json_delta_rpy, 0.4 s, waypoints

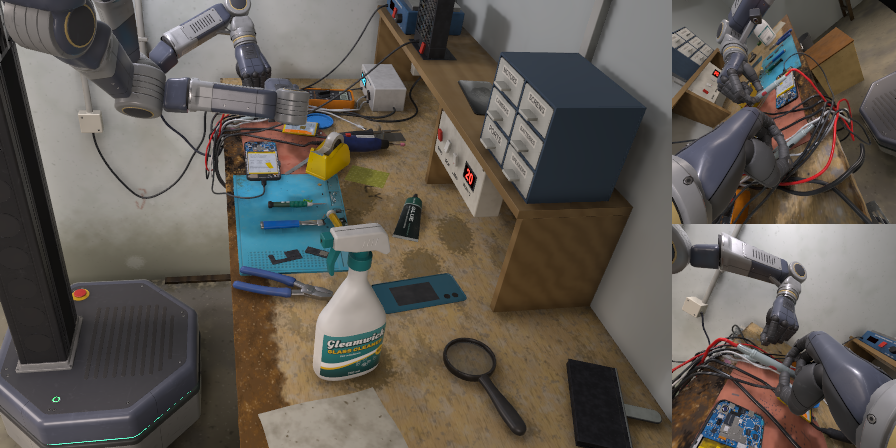R 446 151 76, -7 53 -84, 2 85 53, 0, tips 17 38 104, 19 57 108, 7 45 62, -10 43 56, -22 42 51. L 406 265 47, 8 -10 -99, -22 97 -12, 0, tips 19 -42 105, 20 -51 105, 6 -46 62, -10 -43 55, -22 -42 50. Base. Camera 326 -1208 754, 18 79 -59, 98 -16 8

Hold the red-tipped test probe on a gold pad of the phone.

{"right": {"position": {"x": -14.2, "y": -29.2, "z": -0.7}, "rotation": {"roll": 0.8, "pitch": 7.2, "yaw": 4.3}, "thumb": {"thumb_x": 4.8, "thumb_y": 23.5, "thumb_z": -16.4}, "index": {"index_x": 6.2, "index_y": -25.9, "index_z": -20.3}, "middle": {"middle_x": 0.0, "middle_y": 0.0, "middle_z": -0.1}, "ring": {"ring_x": -0.1, "ring_y": 0.3, "ring_z": -0.3}, "little": {"little_x": 0.4, "little_y": 0.0, "little_z": 0.2}}, "left": {"position": {"x": -0.4, "y": -0.1, "z": -1.0}, "thumb": {"thumb_x": 4.0, "thumb_y": -25.0, "thumb_z": -19.4}, "index": {"index_x": 5.0, "index_y": 20.5, "index_z": -16.5}, "middle": {"middle_x": 0.0, "middle_y": -0.1, "middle_z": 0.3}, "ring": {"ring_x": -0.1, "ring_y": -0.1, "ring_z": -0.1}, "little": {"little_x": 0.0, "little_y": -0.5, "little_z": -0.6}}, "base": {"forward": 0.0, "left": 0.1, "turn_left": 0.0}}
